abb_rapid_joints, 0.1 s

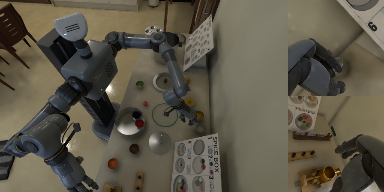R joints -33 75 70 134 78 -103 50, 354 -487 308, 0 0 -100, 83 -55 0, 96, tips 17 -13 122, 29 106 123, 6 107 125, -18 107 121. L joints 93 33 -83 72 -120 62 -113, 669 -50 101, 11 -1 -99, -99 3 -11, 17, tips 17 -30 123, 25 -64 125, 6 -64 124, -13 -40 66. Torso joints 560. Base. Camera 596 -439 898, -24 49 -84, 92 38 -5
T_ROB_R: MoveAbsJ [-32.8,74.9,70.3,134.2,77.9,-103.3,49.6], vmax, fine, tool0;
T_ROB_R: g_MoveTo 96.0;
T_ROB_R: Set_thumb [16.9,-12.7,121.9];
T_ROB_R: Set_index [29.1,106.0,123.5];
T_ROB_R: Set_middle [5.6,107.0,124.6];
T_ROB_R: Set_ring [-18.0,106.8,121.1];
T_ROB_L: MoveAbsJ [92.7,33.1,-83.2,72.3,-119.7,61.8,-112.6], vmax, fine, tool0;
T_ROB_L: g_MoveTo 17.5;
T_ROB_L: Set_thumb [17.1,-29.9,123.2];
T_ROB_L: Set_index [25.1,-64.2,124.8];
T_ROB_L: Set_middle [5.6,-63.6,124.4];
T_ROB_L: Set_ring [-13.1,-40.2,66.4];
Set_torso [560.4];
Set_base [0.0,0.0,0.0];

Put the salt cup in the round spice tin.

T_ROB_R: Set_thumb [16.8,-12.7,121.9];
T_ROB_L: MoveAbsJ [91.0,29.9,-82.1,60.6,-116.8,57.6,-121.5], vmax, fine, tool0;
T_ROB_L: g_MoveTo 17.7;
T_ROB_L: Set_thumb [17.1,-30.2,123.1];
T_ROB_L: Set_index [24.8,-64.5,124.8];
T_ROB_L: Set_middle [5.6,-63.6,123.7];
T_ROB_L: Set_ring [-13.4,-40.8,65.8];
